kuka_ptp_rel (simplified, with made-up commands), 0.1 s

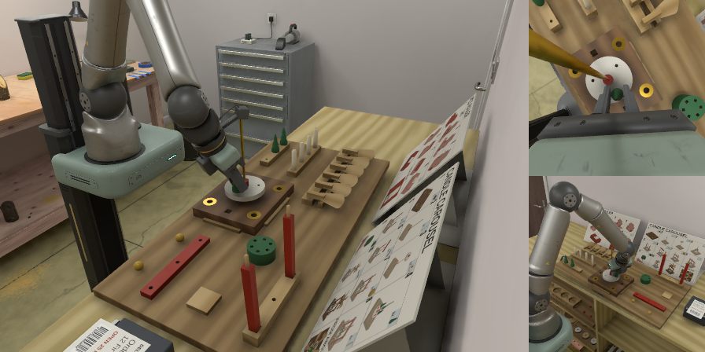R joints 9 22 -12 121 47 45 -120, 482 -45 943, 19 41 -89, 90 -44 -1, 22. Torso joints 517. Base. Camera 903 -687 1381, -42 77 -48, 88 48 -1

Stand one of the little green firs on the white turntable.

PTP_REL {A1 0.09, A2 0.27, A3 0.15, A4 0.04, A5 0.27, A6 -0.24, A7 -0.30}
GRIP(0.1)
